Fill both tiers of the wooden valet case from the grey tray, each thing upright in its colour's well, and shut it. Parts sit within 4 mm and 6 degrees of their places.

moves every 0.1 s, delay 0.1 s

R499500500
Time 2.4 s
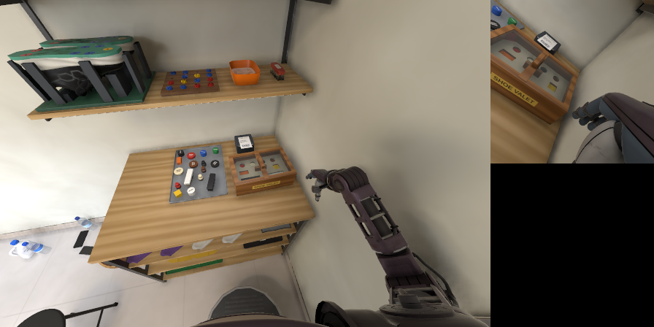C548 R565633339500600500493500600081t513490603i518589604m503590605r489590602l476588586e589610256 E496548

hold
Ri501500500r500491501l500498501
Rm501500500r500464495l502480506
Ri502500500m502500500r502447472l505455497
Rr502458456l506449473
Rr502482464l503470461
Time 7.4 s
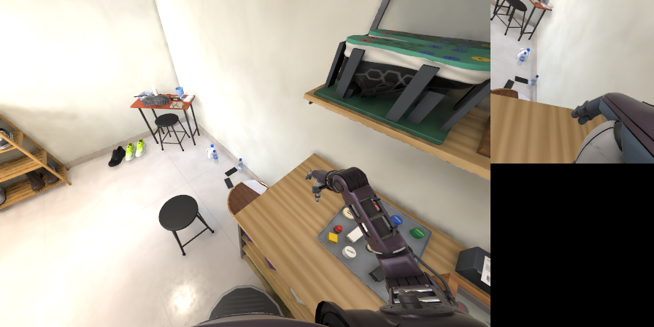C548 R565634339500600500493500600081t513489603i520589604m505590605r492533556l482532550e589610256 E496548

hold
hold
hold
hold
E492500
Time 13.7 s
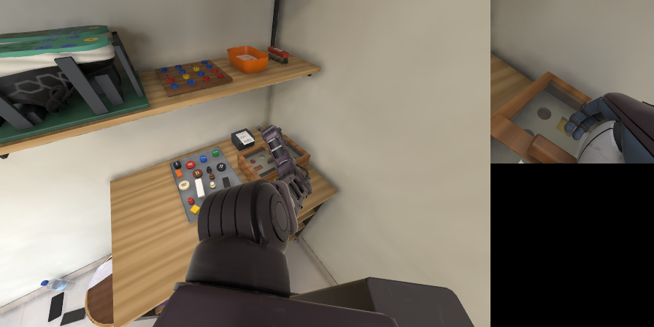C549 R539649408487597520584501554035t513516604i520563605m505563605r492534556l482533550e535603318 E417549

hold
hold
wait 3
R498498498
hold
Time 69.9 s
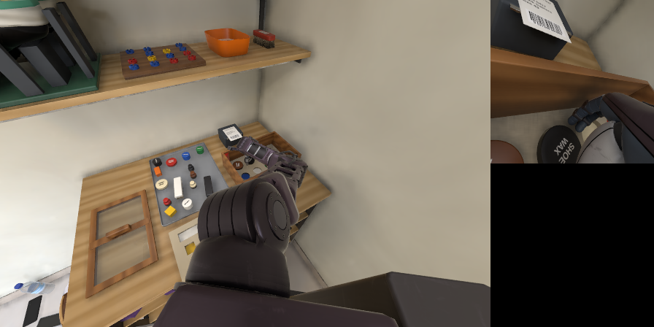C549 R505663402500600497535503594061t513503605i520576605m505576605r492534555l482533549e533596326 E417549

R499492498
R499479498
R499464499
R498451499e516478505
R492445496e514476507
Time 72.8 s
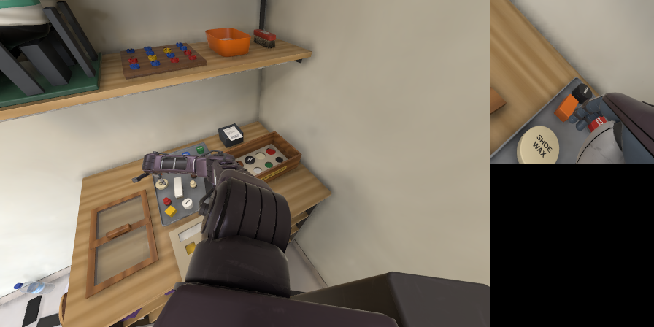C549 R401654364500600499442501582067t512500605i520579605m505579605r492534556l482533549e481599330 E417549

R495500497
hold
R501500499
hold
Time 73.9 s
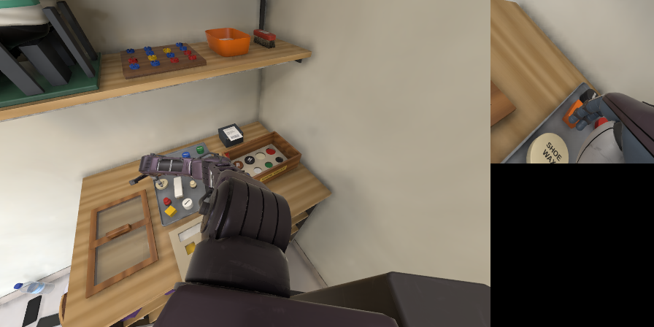C549 R398655362500600499440501580067t512500605i520579605m505579605r492534556l482533549e478599329 E417549

R501510500501507500500
R501520501501513501500
R500525499501512501500
R500522499501506500500
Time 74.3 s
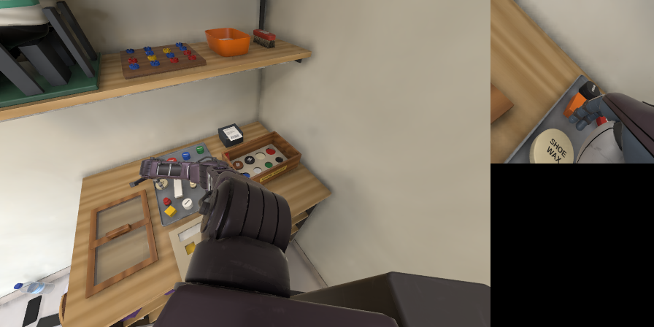C549 R399660363500600500449500586067t512500605i520579605m505579605r492534556l482533549e476601327 E417549

R500514499
hold
R501500499
Rt500504500i500495500m500495500l501499501
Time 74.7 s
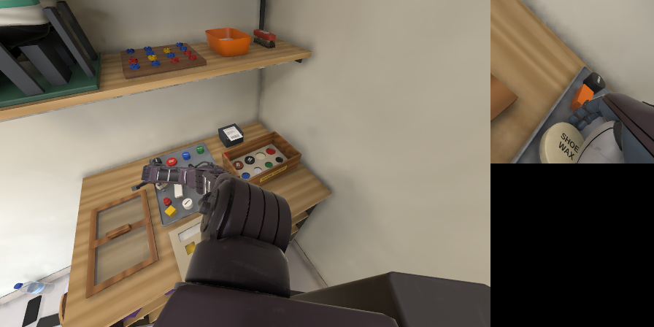C549 R399665363500600500452500588067t512500605i520579605m505579605r492534556l482533549e473603323 E417549

hold
Rt500504500i500495500m500495500
Rt500503500i500495500m500495500
Rt500504500i500495500m500495500
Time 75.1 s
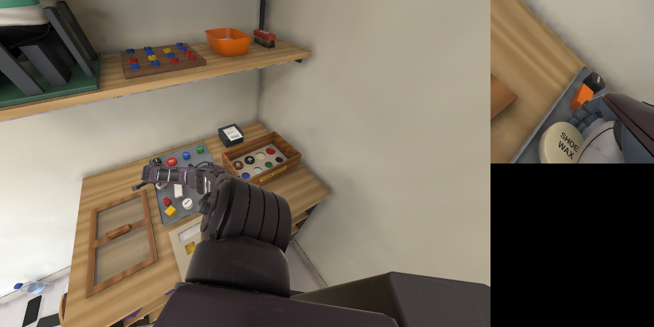C549 R399665363500600500452500588058t513504605i520574605m505573605r492534556l482532550e473603324 E417549

Ri500495500m500495500
Rt500504500i500495500m500495500
Rt500499500i501500500m500498500
Rt500505500i500499500m500498499r500500499l500500499
Rt500511500i500496500m500496499r500500498l500500498
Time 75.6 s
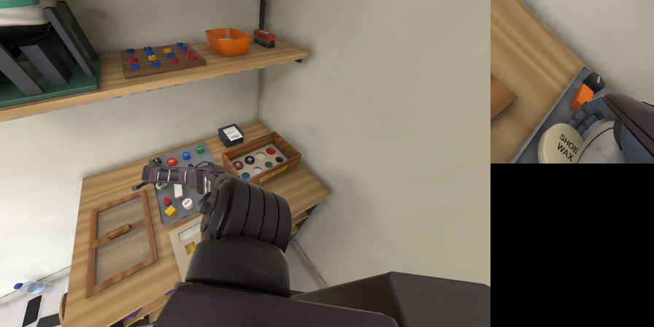C549 R399665363500600500452500588051t513506605i520569605m505568605r492534555l482532550e473603324 E417549

Rt501515499i499494500m500494499r500500497
Rm500494499l501500498
Rt501514499i499492499m500492499r500500498l501500498
Rr500500498
Rr500500498l500500498
Rr500500498l500500498
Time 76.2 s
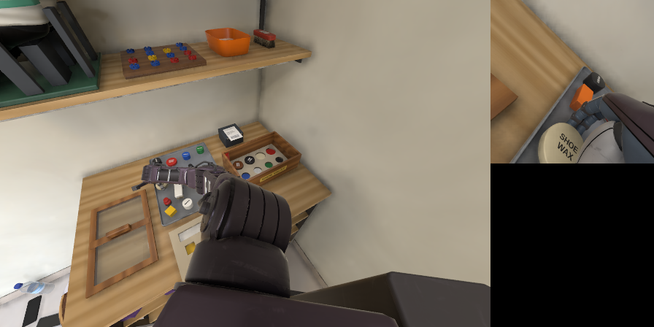C549 R399665363500600500452500587049t513507605i520569605m505568605r492534552l483533547e473603324 E417549

R501492499
R502479500t500514499r500500498l500501498
R507465502
R515456505
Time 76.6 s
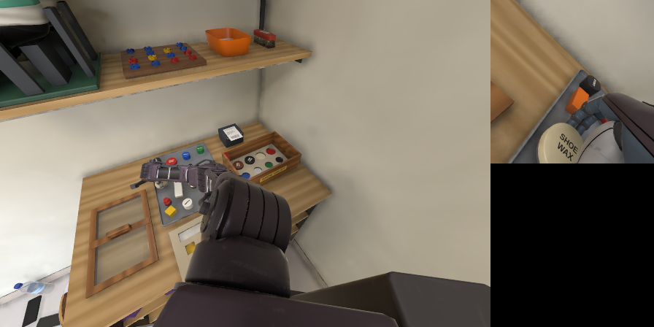C549 R399661363500600500452500588049t513507605i520569605m505568606r492533549l482533544e475602325 E417549

R527455509500503500500r500501499l500501499e531480526
R538461514500508500500e536478526
R546470517500512500500e540477523
R551480518499512500500
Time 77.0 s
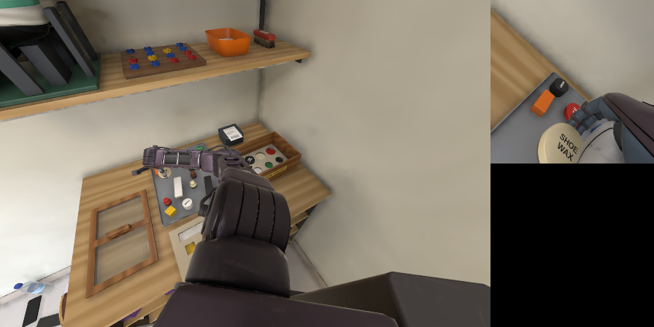C549 R410645368500600501457499590049t513507605i520569605m505568606r492534548l482534543e486596334 E417549

R554486520499512500500r499501499l500501499
R555491521500512500500
R554492520500511500500
R553492520500511499500
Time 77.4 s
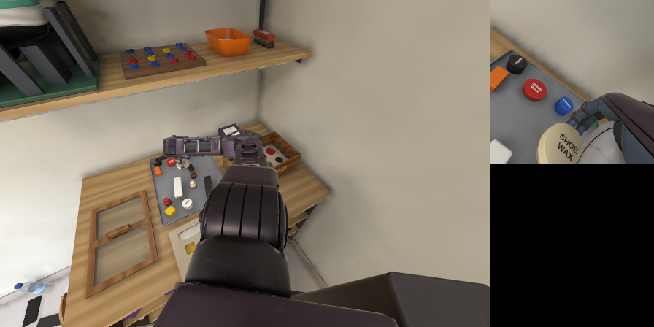C549 R431640376499600500472499596049t513507605i520569605m505568606r491535547l482535542e503586341 E417549

R553492519500511499500
R553493519500511499500
R555494520500511500500
R555493521500511500500
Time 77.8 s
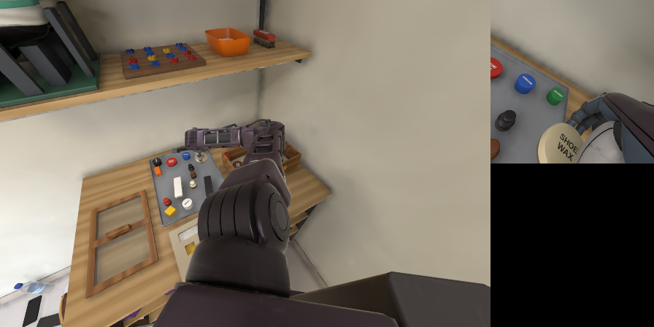C549 R451637384499600500486500599049t513507605i520569605m505568606r491535547l482535542e517578342 E417549

R555493521500511499500
R554493520500511499500
R553493520500511499500e526502486
R553493520501511499500e524500487
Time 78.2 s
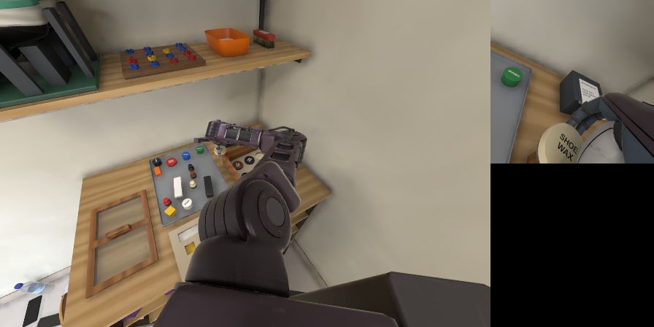C549 R473635392499600499501501600049t513507605i520569605m505568606r491535547l482535542e531581336 E417549

R553493520501511499500e521498489
R554493520500511500500e518501489
R553494520500511500500e513508487
R552496520500511500500e508509489
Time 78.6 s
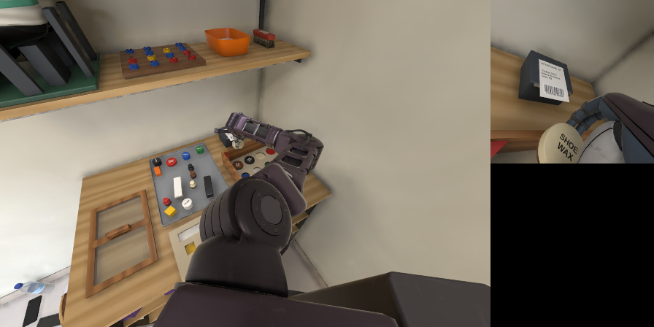C549 R494632401499600499516501599049t513507605i520569605m505568606r491535547l482535542e540581331 E417549

R551504519500512499500e505506493
R549515518501513499500e500506497
R541528515501511499500e493517496
R530541511e486522497
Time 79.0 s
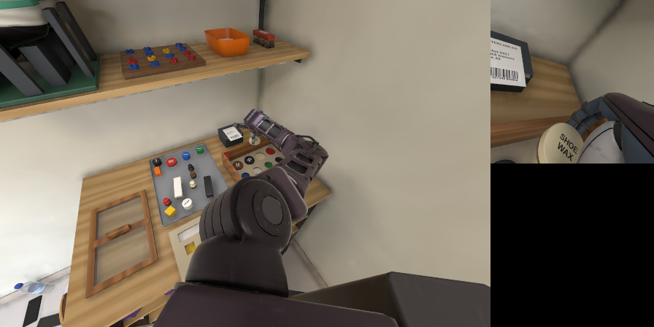C549 R514636409499600499532501595049t513507605i520569605m505568606r491535547l482535542e542584328 E417549

R518547507
R509548503
R502540500
R499531499
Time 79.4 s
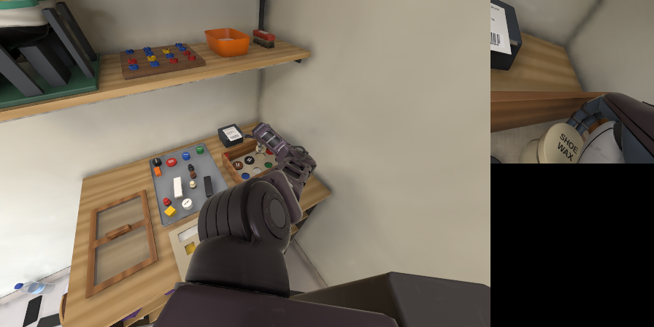C549 R522654411499600499535501594049t513507605i520569605m505568606r491535547l482535542e537592327 E417549

R498518499
R498508499
hold
hold
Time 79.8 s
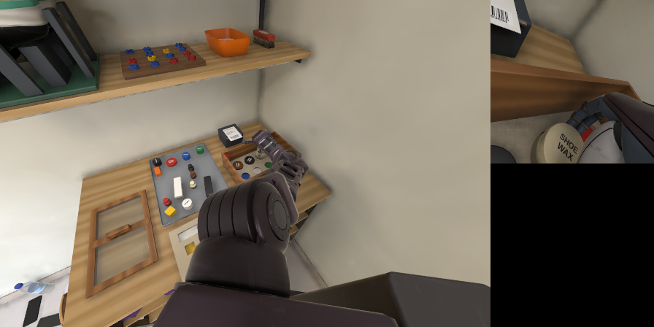C549 R522661411499600500534500594049t513507605i520569605m505568606r491535547l482535542e533595327 E417549

hold
hold
hold
R497498498
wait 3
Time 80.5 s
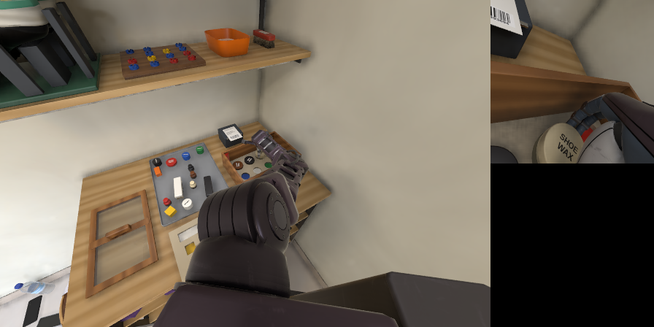C549 R521660411499600500534500594049t513507605i520569605m505568606r491535547l482535542e532595327 E417549

R499502498
R500505498
R500507498t499514499i500493500r500501500
R499506499t499511499i500495500m500495499
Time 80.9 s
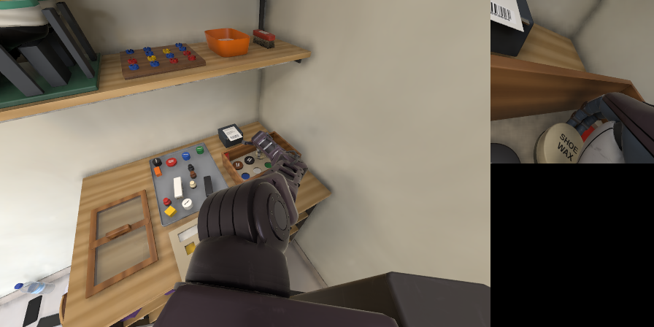C549 R521662411499600500535500594049t513507605i520569605m505568606r491535547l482535542e532596327 E417549

Rt500504500i500498500m500498500
Rt501499500i500501500m500501500r500499500
R499499498t501497500i500503500m500503500
Rt501495500i499505500m500505500
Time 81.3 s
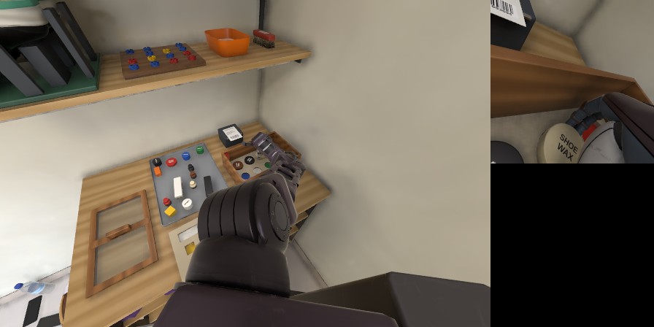C549 R521663411499600500534500594052t512505605i520570606m505569606r491535547l482535542e531596327 E417549

Ri500506500m500507500r500499503l501498502
Rt500499500l500498504
R499499499499500500500r500501504l500499503
Rr500500505l500499505
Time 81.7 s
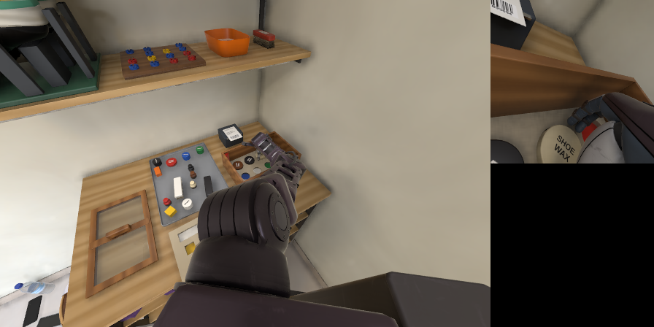C549 R521663411499600500534500594062t513502605i520576606m505576606r491534550l482533545e531597327 E417549

hold
Rr500499503
hold
Rr500500501l501500501
hold
R499492499
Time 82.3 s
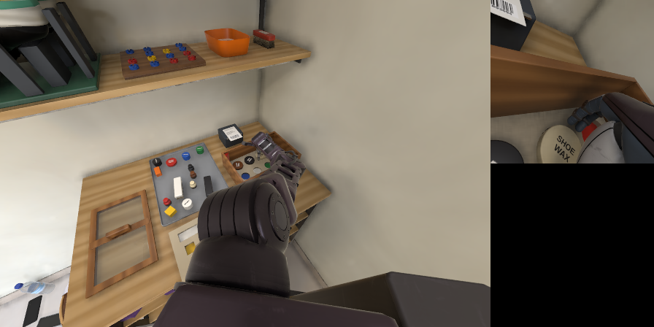C549 R521663411499600499534501594061t513502605i520576606m505576606r492534555l482532550e531596327 E417549

R499479499
R498463498
R498451497
R493445493
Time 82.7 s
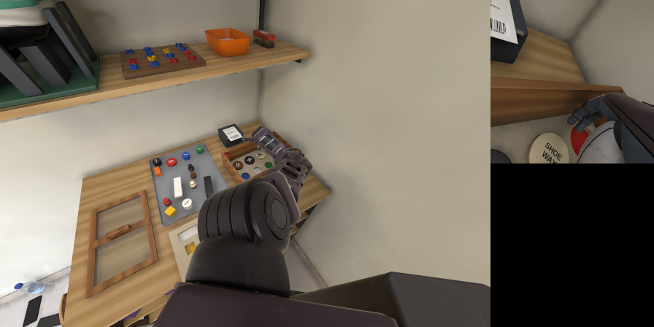C549 R521654411499600499534501594061t513502605i520576606m505576606r492534555l482532550e535594327 E417549

R486444488e520480499
R480453483500496500500t500501500m500499500
R478468481500489500500t500506500i500498500m500497499r500500499l500500499
R477483479500483500500t500501500i500501500m500500499r500499500l500501500
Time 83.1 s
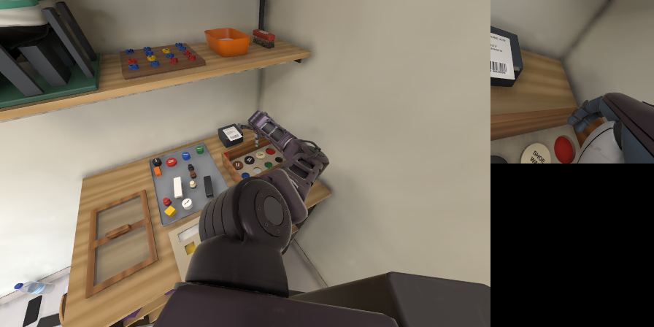C549 R516634407499600500531501595061t513503605i520576606m505576606r492534555l482532550e543587325 E417549

R475491477500479500500t500506500i500497500m500497500r500500499l500500499
R471497475500479500500t500501500i500497500r500500501l500500501e506509489
R468502473500479500500t500504500i500499500r500501500l500500501e502513489
R465506471500479500500t500499500i500499500r500500501
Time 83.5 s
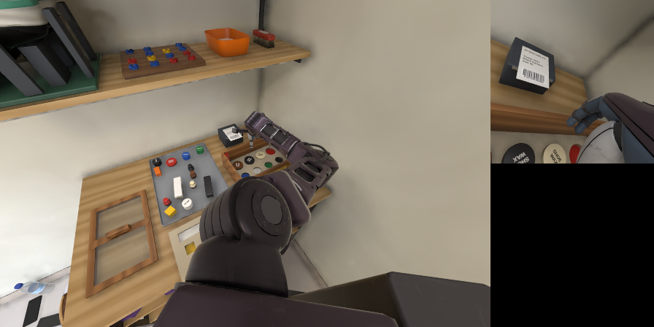C549 R506631398500600500505500600053t513508605i520573606m505573605r492534555l482533550e548587321 E417549

R465507469500479500500i500499500
R465509468499479501500e501509492
R465508469499479501500e496514492
R464509469500479500500e495513494
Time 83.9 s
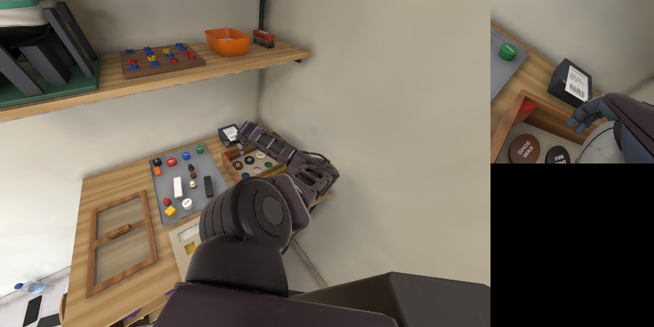C549 R493634386500600500476500597053t513507605i520573606m505572605r492534556l482533550e549591318 E417549

R464509469500480500500
R464509469500480500500
R465508469499479501500
R464508468500479501500
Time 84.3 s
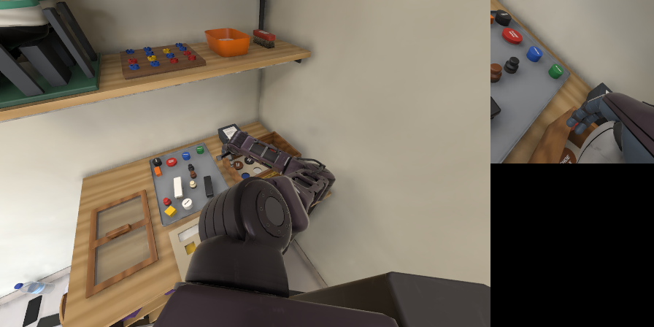C549 R479638374500600500451500587053t513507605i520572606m505572605r492534556l482533550e547594316 E417549

R464509468500479500500
R464509469500479500500
R464509469499479500500
R464509469500479500500
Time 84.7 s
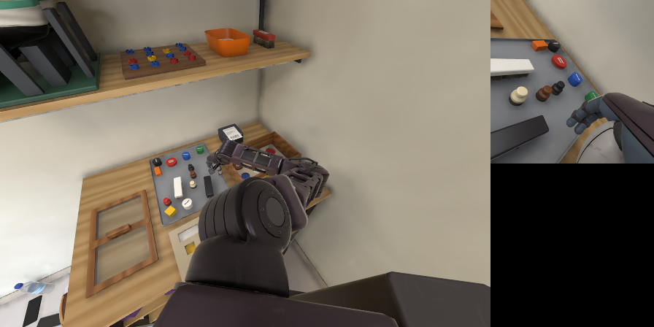C549 R466641362500600500428500569053t513507605i520572606m505572605r492534556l482533550e545595318 E417549

R464508468500479500500
R465508469500479501500
R467509470499479501500
R470509473499479500500
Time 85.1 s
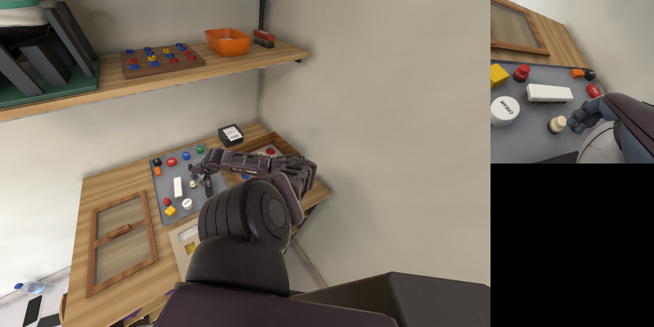C549 R452645350500600500411500546053t513507605i520572606m505572605r492534556l482533550e539595323 E417549

R473509476500480500500
R474511478500481500500
R476513478500485501500
R479515481500490501500
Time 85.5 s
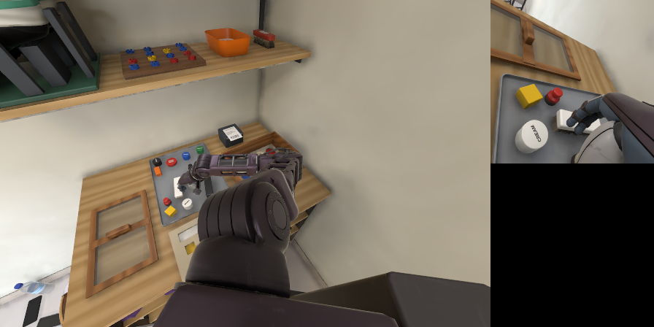C549 R441649341500600500402500521053t513507605i520572606m505572605r492534556l482533550e531594329 E417549

R484518485
R490515491
R495509495
hold
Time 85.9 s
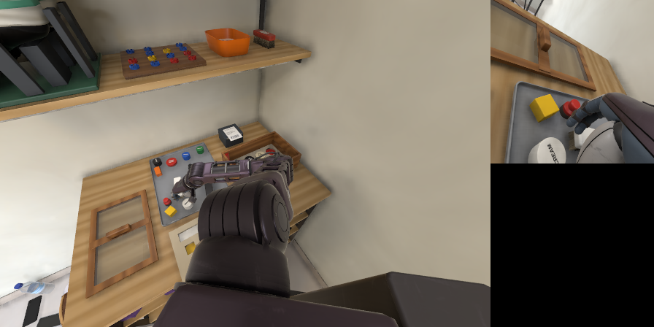C549 R436655336499600500401499515053t513507605i520572606m505572605r492534556l482533550e525598329 E417549

hold
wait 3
R501500499
hold
hold
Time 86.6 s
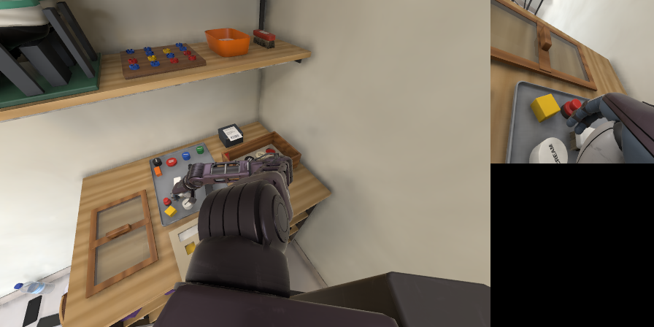C549 R436655336499600500401499515053t513507605i520572606m505572605r492534556l482533550e525598329 E417549

hold
R499509500500500499500
R499518500
R498522500500499499500
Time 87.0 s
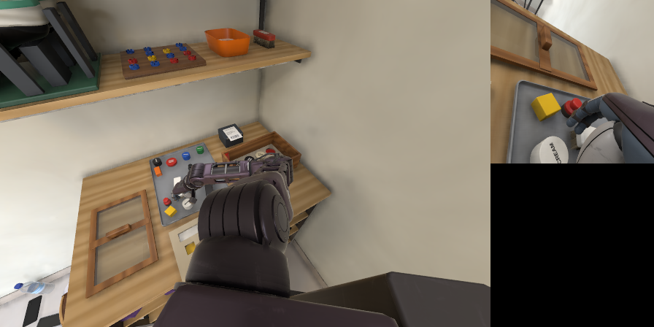C549 R436656336500600500401500515053t513507605i520572606m505572605r492534556l482533550e524599329 E417549

R499519500
R499510499
R500504499
R500500499
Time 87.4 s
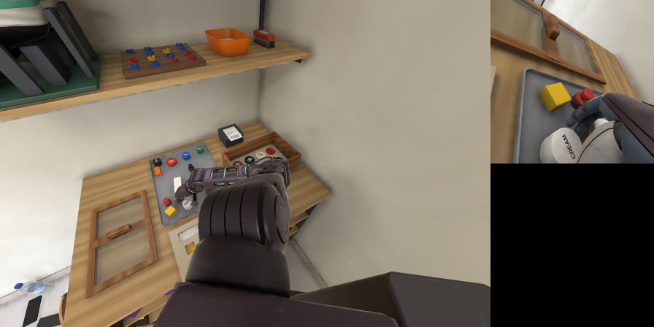C549 R436664337501600500401501514053t513507605i520572606m505572605r492534556l482533550e523601327 E417549

Rt500504500i500496500m500495500
hold
Rt500504500i500496500m500495500
Rt500504500i500496500m500495500
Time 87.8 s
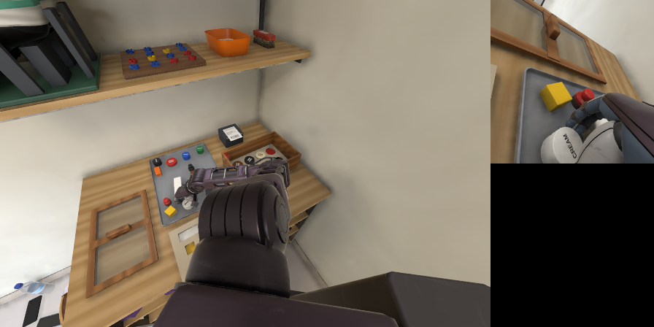C549 R436664337500600500401500514046t513510605i520569606m505568605r492534556l482533550e523601327 E417549

Rt500504500i500495500m500495500
Rt500504500i500495500m500495500
Rt500504500i500494500m500495500
Rt500499500i500494500m500500499
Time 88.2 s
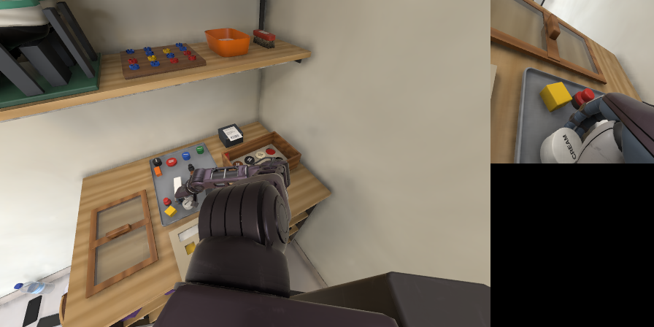C549 R436664337500600500401500514038t513513605i520564606m505563606r492534556l482533550e523601327 E417549

Rt500504499i500498499m500498499r500500499l500500499
Rt500510499i499497499m500496499r500500498l500500498
Rt501515498i499496499m500494499r500500497l501500498
Rt501513498i499495499l501500498
Rt501513498i499493499m500493498r500500498l501500498
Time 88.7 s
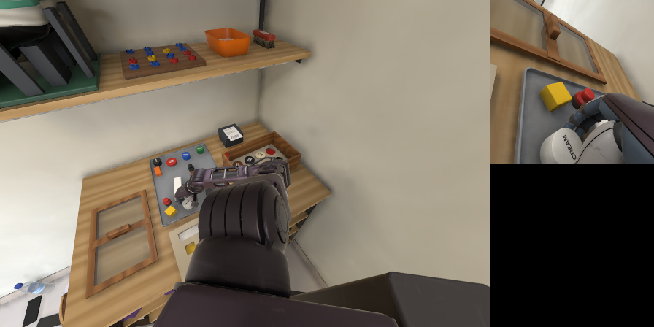C549 R436664337500600500401500514036t513514605i520563605m505562605r492534554l482533549e523601327 E417549

Rr500500498
Rr500500498l500500498
Rt501514498r500500498l500500498
Rm500493498r500500498
Rt501514497r500500498l500501498
R500492499m500492498r500501498
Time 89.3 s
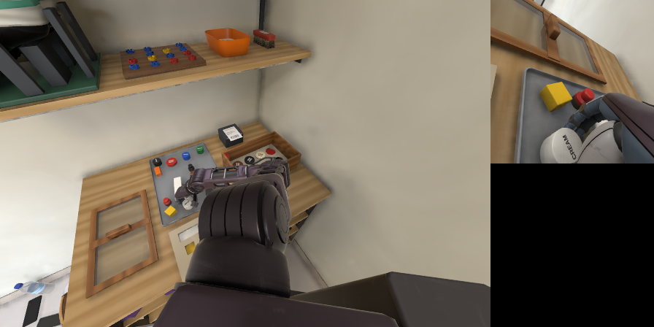C549 R436664337500600500401500514035t513514605i520562605m505562605r492533550l482533545e523601327 E417549

R500479499
R504464502
R510452506
R517452509500503500500i499493499r500501499l500501499
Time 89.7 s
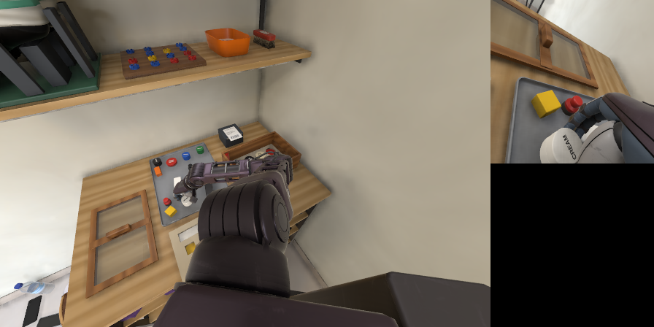C549 R437654337500600500401500514035t513514604i520562605m505562605r492534548l482534544e525598329 E417549

R522459512500509500500
R527469515500515499500
R530478518500519499500
R534486520501520499500r499501499
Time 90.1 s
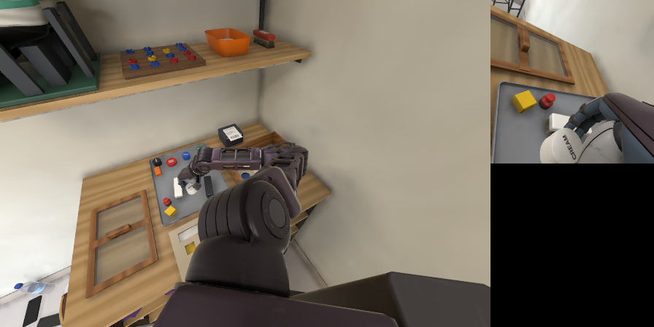C549 R446639343500600500404500528035t513514604i520562606m505562605r492535548l482535543e534590330 E417549

R538491523501521499500
R541494525501521499500e525508474
R543496526500521500500e522513470
R544498526500521500500
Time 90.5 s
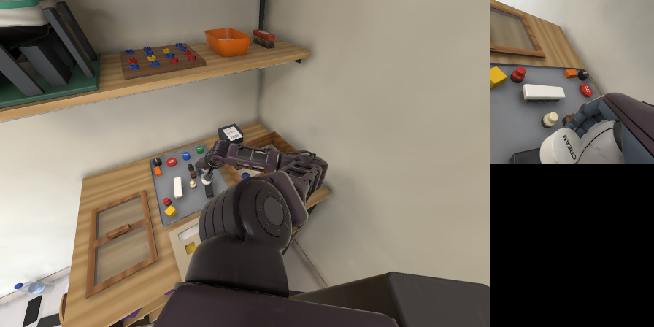C549 R461635352501600500415501553035t513514604i520562606m505562605r491536547l482535543e544591322 E417549

R544498526501521499500e514512473
R543497526501522499500e509514475
R543497526501522499500e507511479
R544498526500521499500
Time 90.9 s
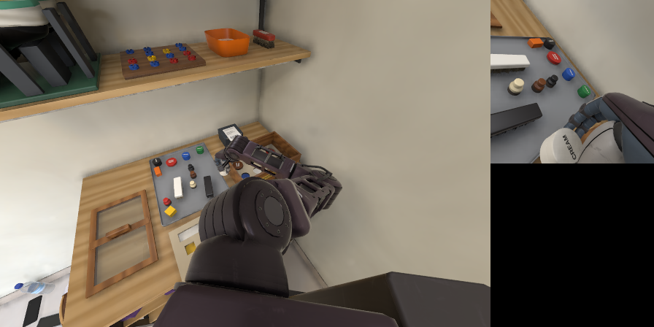C549 R479634363501600500434500575035t513514604i520562606m505562605r491536547l482535543e550596311 E417549

R544497527500521499500
R543498526500521499500
R540500525501521499500
R536505522501521499500
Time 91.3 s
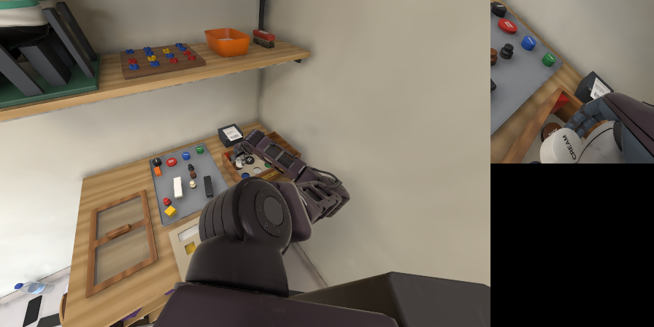C549 R496634374501600499458501591035t513514604i520562606m505562605r491536547l482535543e553597306 E417549

R533509520501521499500
R529517518501519499500
R527528516501514499500
R522538513500508500500
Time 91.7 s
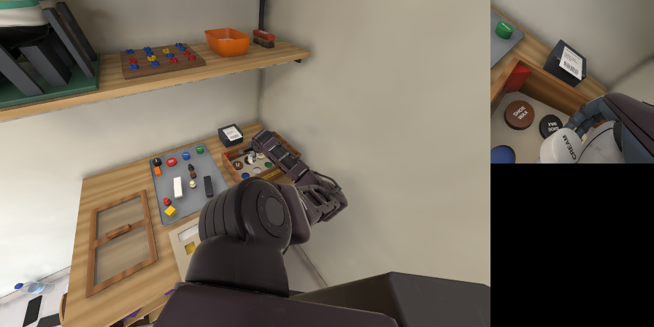C549 R509639382502600500484501599035t513514604i520562606m505562605r491536547l482535543e552599304 E417549

R516543509
R508541505
R502532501501500499500
R499520499
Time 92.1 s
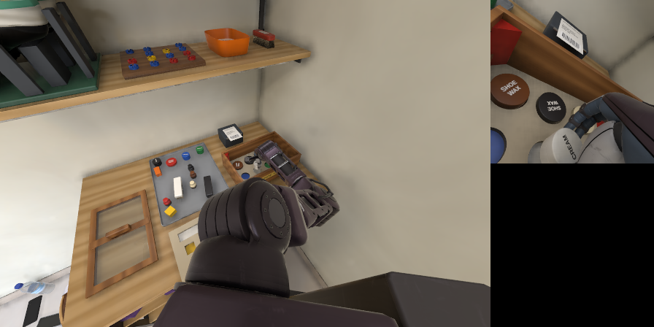C549 R515655385501600499488501599035t513514604i520562606m505562605r491536547l482535543e549604303 E417549

R499509499
hold
hold
hold
hold
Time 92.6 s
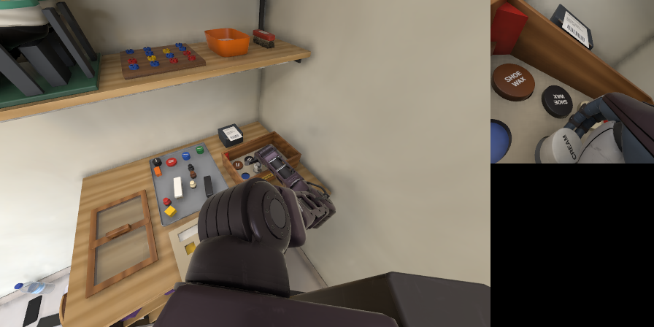C549 R516659386502600500488501599035t513514604i520562606m505562605r491536547l482535543e547606302 E417549

hold
R498499499
hold
R498499499
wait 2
R499503499
R498506498
R499509498
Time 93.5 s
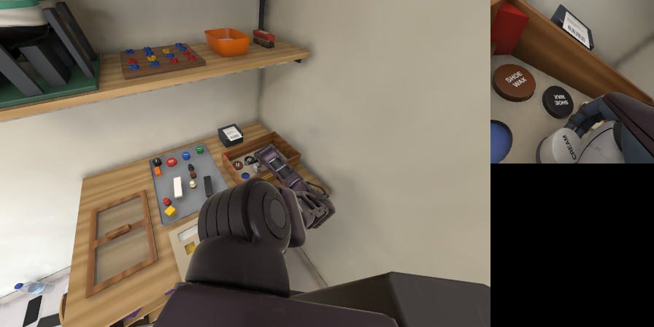C549 R515660386502600500488501599035t513514604i520562606m505562605r491536547l482535543e547606302 E417549

R499508499t500511498i500495499m500494498
R499506499t500504500i500498500m500498500
Rt500499500i500501500m500501500
Rt500497500i500503500m500503500
